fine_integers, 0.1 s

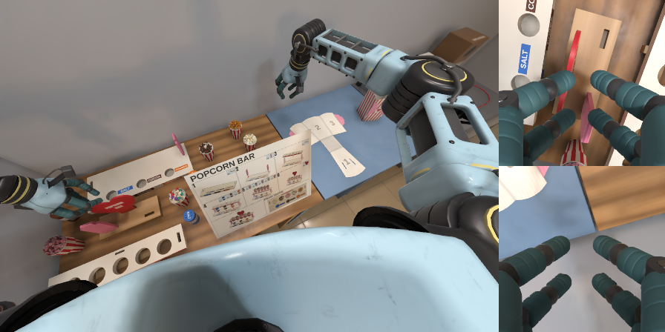R 648 -289 240, 26 -1 -97, 11 99 2, 17, tips 19 -17 131, 19 17 131, -19 17 131, -19 -17 131. L 358 408 209, 9 -20 -98, -90 -43 0, 11, tips 19 14 131, 19 -13 129, -19 -13 129, -19 13 129. Base. Head -13 62. Camera 117 -14 686, 46 -11 -88, -22 -97 0
64773,-28935,23952,1610,28748,98,1746,1854,-1686,13131,1857,1680,13149,-1857,1670,13147,-1857,-1724,13127,35781,40776,20881,25412,-16096,2811,1120,1857,1425,13059,1857,-1314,12947,-1857,-1316,12947,-1857,1322,12944,0,0,0,-2242,10748

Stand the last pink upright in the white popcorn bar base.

64785,-28943,23955,1614,28745,86,1781,1854,-1718,13152,1857,1689,13144,-1857,1679,13142,-1857,-1734,13122,32476,46301,19283,23538,-18200,3017,1781,1857,1692,13146,1857,-1734,13100,-1857,-1735,13100,-1857,1728,13092,-1,0,-2,-2242,10748
